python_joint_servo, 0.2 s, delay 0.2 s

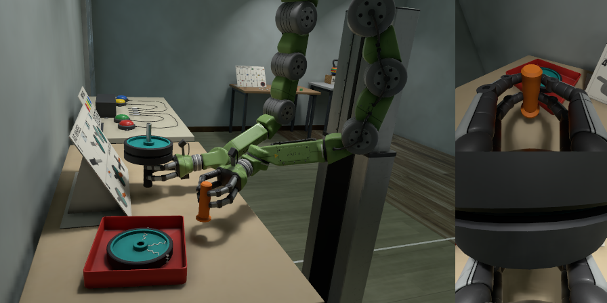R joints -16 3 -7 69 -127 -29 -123, 612 -126 83, 99 -3 -12, -3 -100 0, 23, tips 19 -19 146, 18 19 146, -18 20 146, -18 -20 146. L joints -35 -23 23 75 75 78 -11, 495 186 122, 81 54 -21, 55 -83 0, 22, tips 18 19 145, 18 -19 146, -18 -19 146, -18 19 146. Torso joints 829. Base. Camera 737 1020 536, -32 -90 -31, -95 31 7
right.servo_j([-0.278, 0.052, -0.130, 1.207, -2.216, -0.507, -2.153])
right.gripper.move(0.023)
right.move_thumb(0.019, -0.019, 0.146)
right.move_index(0.018, 0.019, 0.146)
right.move_middle(-0.018, 0.020, 0.146)
right.move_ring(-0.018, -0.020, 0.146)
left.servo_j([-0.612, -0.401, 0.397, 1.308, 1.306, 1.367, -0.185])
left.gripper.move(0.022)
left.move_thumb(0.018, 0.019, 0.145)
left.move_index(0.018, -0.019, 0.146)
left.move_middle(-0.018, -0.019, 0.146)
left.move_ring(-0.018, 0.019, 0.146)
torso.move(0.829)
base.move(0.000, 0.000, 0.000)

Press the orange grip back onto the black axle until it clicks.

right.servo_j([-0.278, 0.050, -0.128, 1.210, -2.213, -0.506, -2.157])
right.gripper.move(0.008)
right.move_thumb(0.019, 0.012, 0.129)
right.move_index(0.018, -0.023, 0.121)
right.move_middle(-0.017, -0.023, 0.120)
right.move_ring(-0.018, 0.024, 0.117)
left.servo_j([-0.684, -0.484, 0.548, 1.482, 1.397, 1.373, -0.445])
left.gripper.move(0.007)
left.move_thumb(0.018, -0.011, 0.129)
left.move_index(0.018, 0.024, 0.119)
left.move_middle(-0.018, 0.024, 0.119)
left.move_ring(-0.018, -0.023, 0.120)
